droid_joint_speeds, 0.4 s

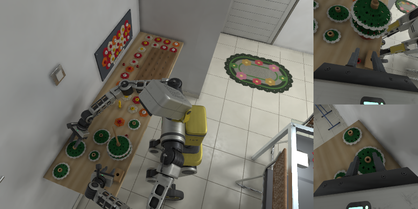R joints 83 4 -99 51 -85 33 -6, 645 81 79, 45 55 -71, 77 -64 0, 40. L joints 48 68 -53 101 119 -78 101, 386 231 97, -13 -70 -71, -98 19 0, 37. Torso joints 354. Base. Camera 127 577 1288, 2 -57 -82, -100 -7 3

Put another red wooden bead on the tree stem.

[0.00, 0.00, 0.00, 0.00, 0.00, 0.00, 0.00, 0.64, -0.13, 0.02, 0.02, -0.53, 0.07, -0.17, -0.54, 0.67, 0.000, 0.000, 0.000, 0.000]
